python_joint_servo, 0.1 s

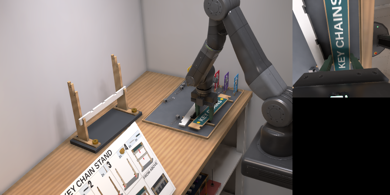R joints 11 44 108 0 28 83, 433 -136 29, 0 0 -100, -100 7 0, 55. Torso joints 489. Base. Camera -242 1352 1107, 47 -72 -51, -86 -51 -8
arm.servo_j([0.184, 0.767, 1.876, 0.000, 0.497, 1.455])
arm.gripper.move(0.055)
torso.move(0.489)
base.move(0.000, 0.000, 0.000)

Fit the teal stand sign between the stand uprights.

arm.servo_j([0.174, 0.712, 1.873, 0.022, 0.522, 1.435])
arm.gripper.move(0.045)
